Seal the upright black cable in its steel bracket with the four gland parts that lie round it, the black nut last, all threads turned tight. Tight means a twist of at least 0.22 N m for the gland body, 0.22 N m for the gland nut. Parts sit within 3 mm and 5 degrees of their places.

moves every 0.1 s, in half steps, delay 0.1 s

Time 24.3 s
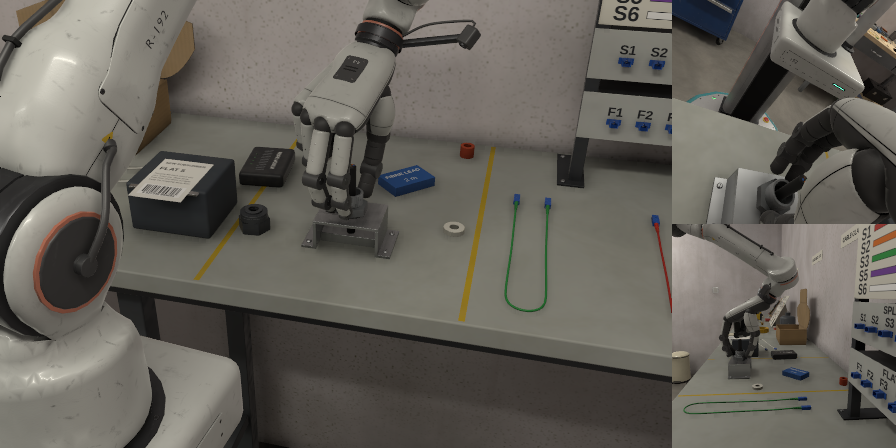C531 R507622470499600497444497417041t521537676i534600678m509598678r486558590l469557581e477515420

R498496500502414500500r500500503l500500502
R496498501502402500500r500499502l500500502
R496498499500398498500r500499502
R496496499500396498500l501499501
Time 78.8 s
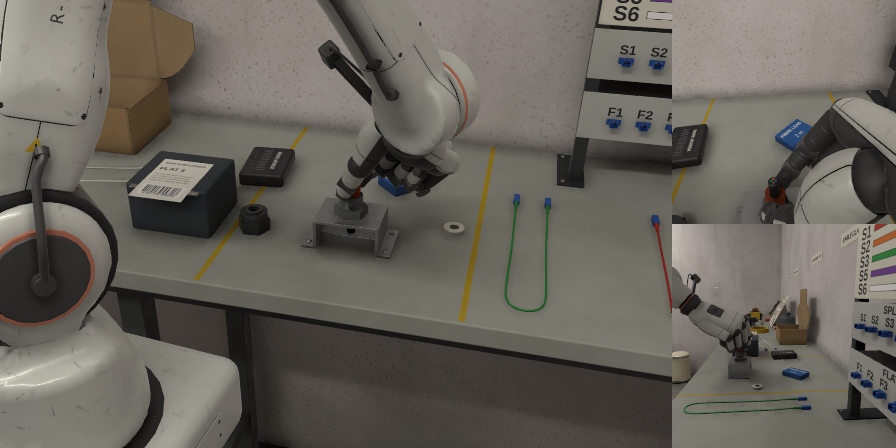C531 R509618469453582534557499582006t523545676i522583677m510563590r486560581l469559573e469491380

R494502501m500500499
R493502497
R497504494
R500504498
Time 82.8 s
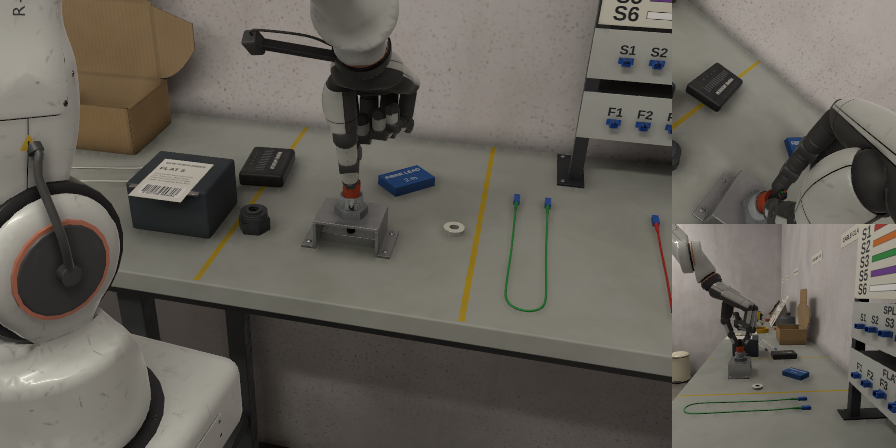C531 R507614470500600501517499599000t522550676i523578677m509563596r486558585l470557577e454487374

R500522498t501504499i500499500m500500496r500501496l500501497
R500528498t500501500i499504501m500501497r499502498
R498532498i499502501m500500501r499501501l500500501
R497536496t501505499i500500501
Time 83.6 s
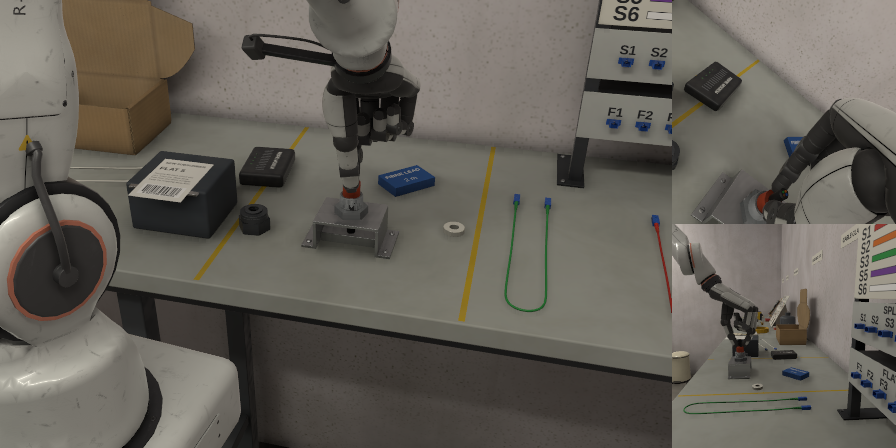C531 R508615471501600501517499598001t521548676i523577676m509563593r486559583l469558575e455487375

Rm500499502r500500501l501499501
R497540496m500499503r500500502l501499502
R497530496r500500502l501499502
R497516496m500500502r500500502l501499502
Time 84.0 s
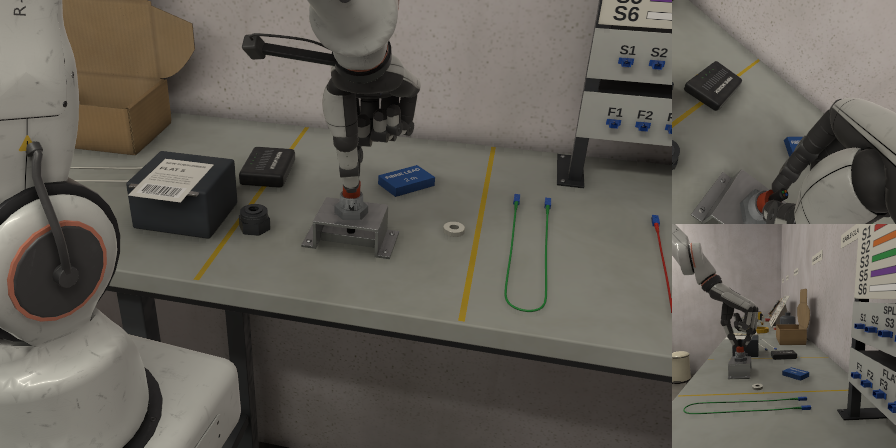C531 R508615471501600501517499599001t521548676i523578676m509562595r486559584l469557576e455487375

R497506496m500500502
R497496496t500504499m500500501
R498496498t500501500i500499500m500500499
R500498498t500499500i500499499r500500499l500501499
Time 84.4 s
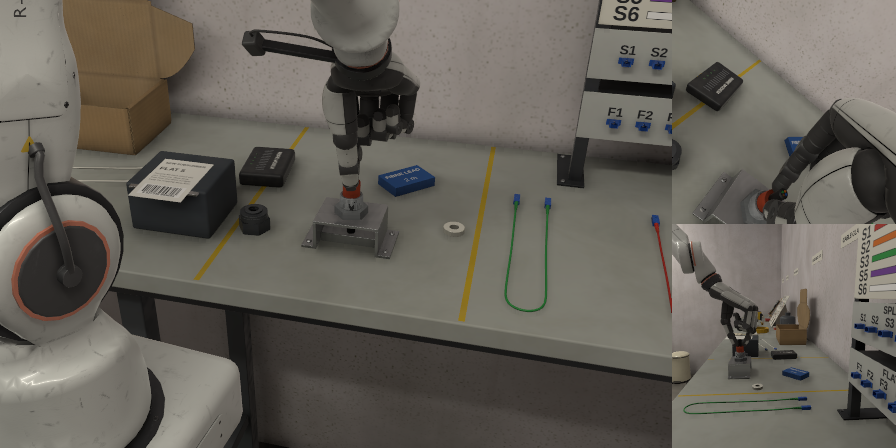C531 R507614470500600500517500599000t521549676i523579677m509562597r486559586l470557578e454487374

Rt500498500i500500499
Rt500497500i500501500
Rt501497500i500502500
Rt500494500i499508500m500500501r500500501l500499501
Ri498513501m500500503r500500503l500499502
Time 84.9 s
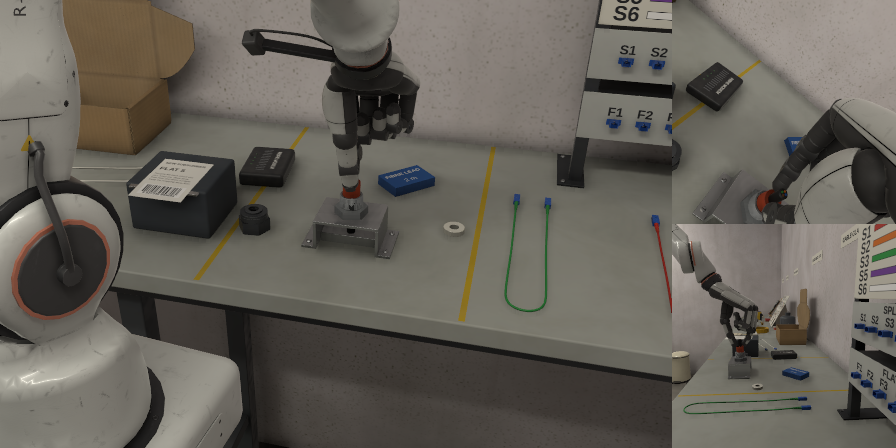C531 R507614470500600500517500599005t521545676i523580677m509562596r486559585l469558577e454487374

Rt500496500m499501505l500500504
Rm499501505r500500503l500501504
Rm500500503r500500503l501500502
Rm500500503r500500503l501500502
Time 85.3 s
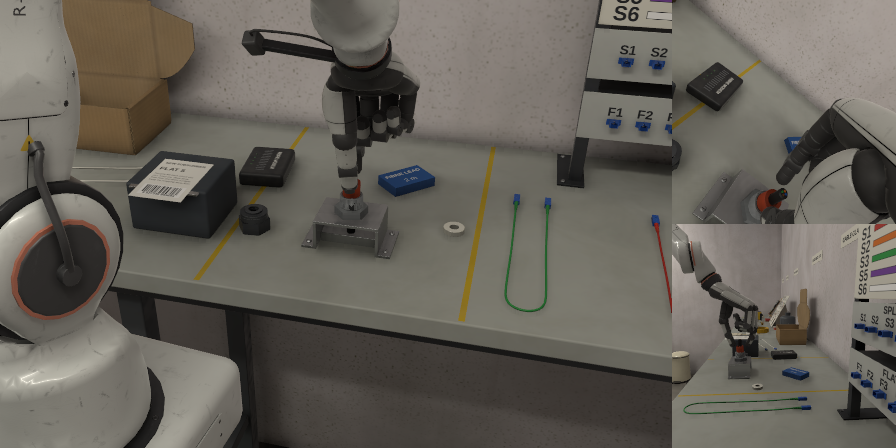C531 R507614470500600500517500599016t521541676i521593678m509563601r486559589l469557581e454487374

Rr500500503
Rm500500503l500499502
Rr500499502
Rt500499500m500499502
R500506500r500499501l501499501
R500514498
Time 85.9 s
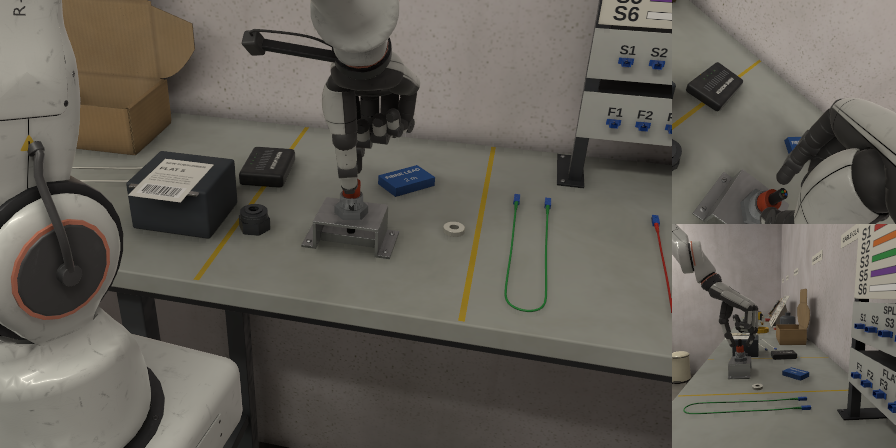C531 R507614470500600500517500599016t521540676i521593678m509562605r486558593l469556584e454487374

R500518498
R500516498
R500510498m499500500
hold
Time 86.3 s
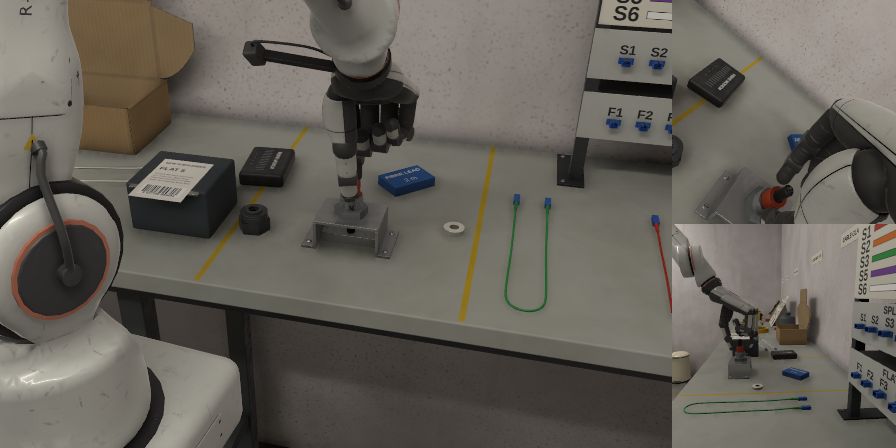C531 R507617470500600500517500599016t521539676i521593678m509562605r486557593l470555585e455488376

Ri501500500
Rt500502500i501498500
Rt500504500i501496500
hold
Rt500503500i500496500
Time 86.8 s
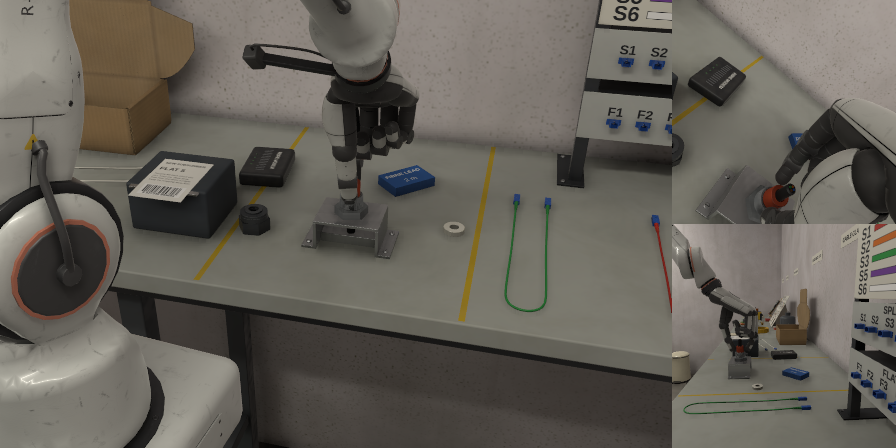C531 R507618470500600500517500599014t521541676i523592678m508562605r486557593l470555585e456488376

Rt500503500i500497500m499500500
Rt500498500i500496500
Rt500498500i500496500
Ri500496500
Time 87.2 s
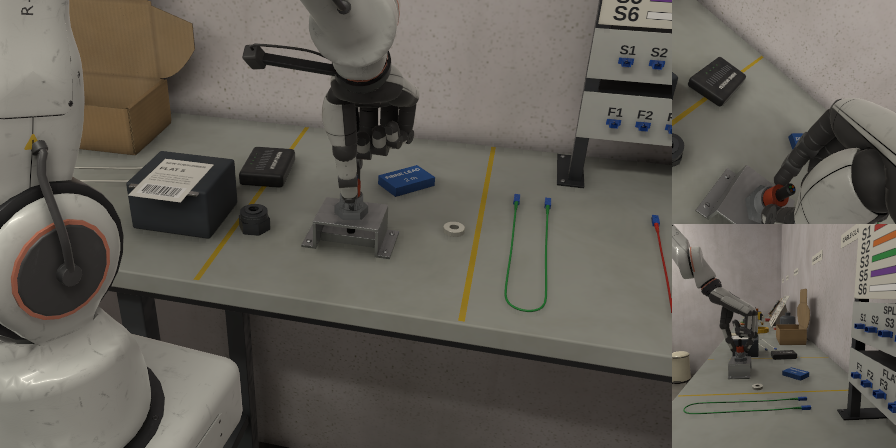C531 R507618470500600500517500599010t521543676i523587678m508562605r486557593l470555585e456488376

Ri500498500
Rt500504500i500497499m500500499l500500499
Rt501508499i501494498m501500496r500500497l500501497
Rt501510498i501491497m501500495r500500496l501501496
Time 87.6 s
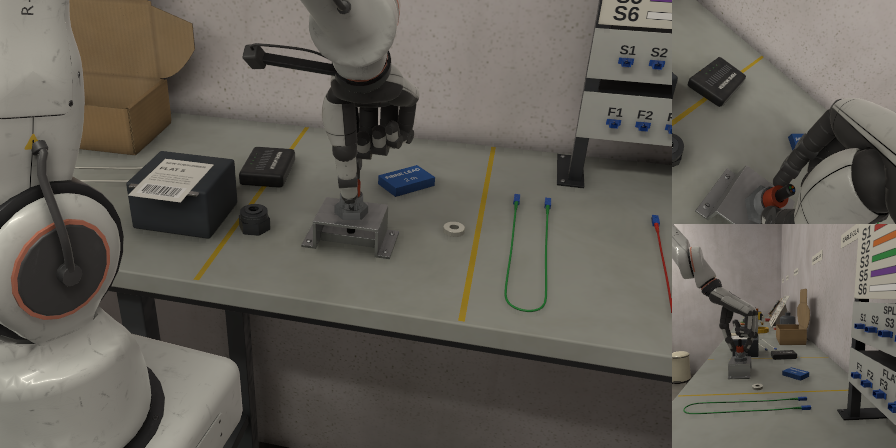C531 R507618470500600500517500599010t521542676i523585678m508562605r486557593l470555584e456488376

Ri500492497m501500495r500500496l501501496
R500494498t501509497i501490497m501500495r500500496l501501496
R500490500t501509498m500500496r500500496l501501497
Rm500500496r500501496l501501497
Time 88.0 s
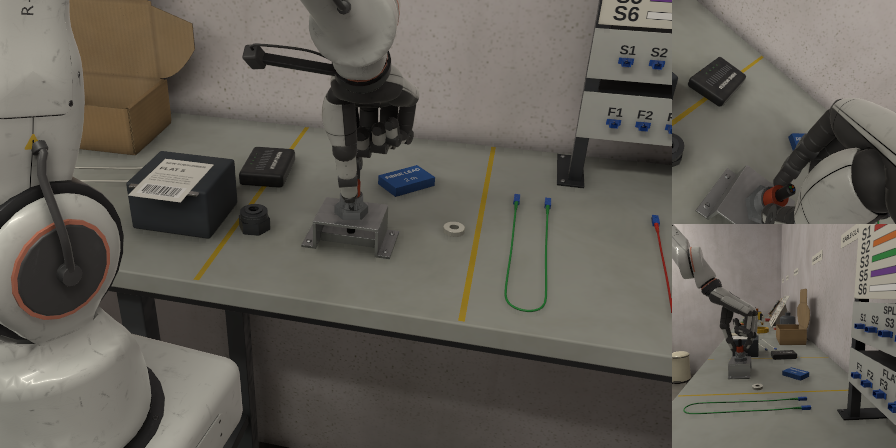C531 R507617470500600500517500599007t521544676i523584678m509562599r486557589l470557579e455488376

Ri501491497m500500496r500501496l500501497
hold
Rm500500496r499501496l500501497
Rm500500496l500501497
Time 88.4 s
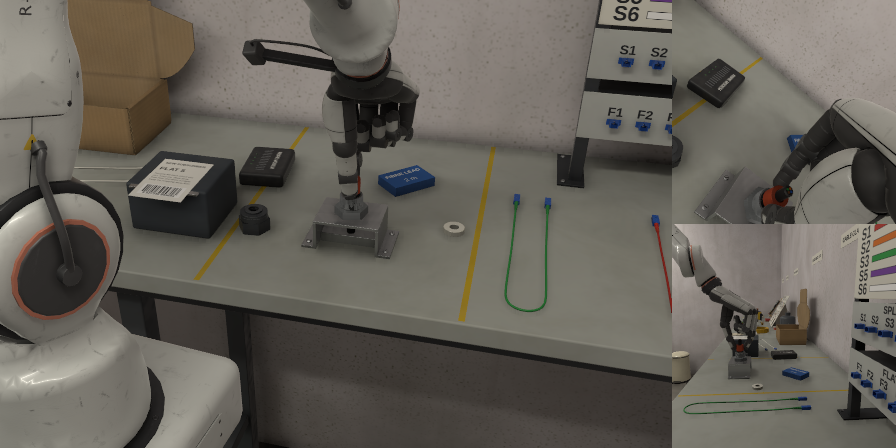C531 R507617470500600500517500599007t521544676i523583678m509562594r486558584l470558576e455487376

hold
R500500500m500501497r500502498
R500504500
R500508500
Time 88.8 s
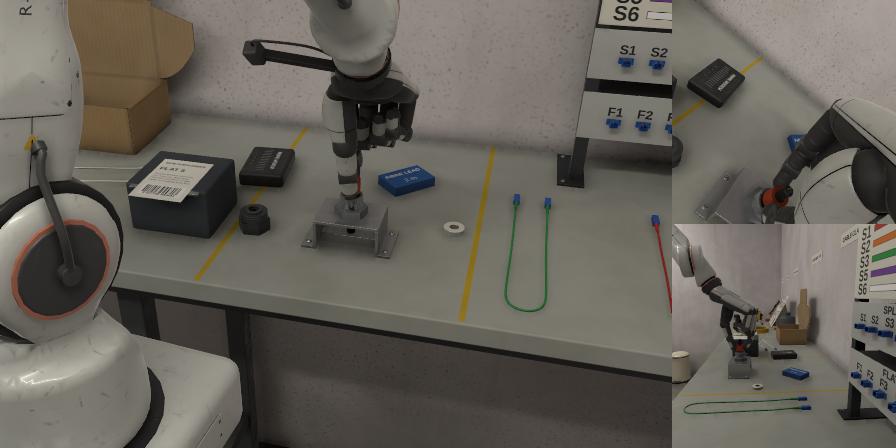C531 R507617470500600500517500599008t521544676i523583678m509563590r486559581l469559573e455487376

R500508498
R500506498
hold
hold
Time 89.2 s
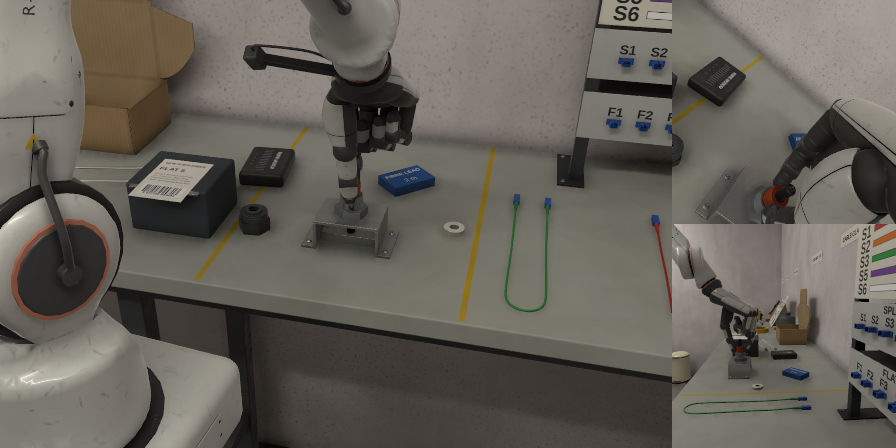C531 R507618470500600500517500599008t521544676i523583677m509563589r486560580l469559573e456488377

R500504500
R498504500
hold
R496504501
hold
R496504503
hold
Rt501511497i501493498m500501500r499501499
hold
